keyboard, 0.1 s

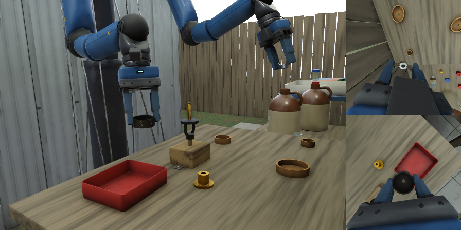R -77 141 658, 8 96 -28, -96 0 -28, 53. L 344 29 887, 24 93 -28, -40 36 84, 51. Base. Camera 303, -1 20 98, 100 4 0

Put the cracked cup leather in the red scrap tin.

R> a10 f19 s10 e2 x5 L> x10
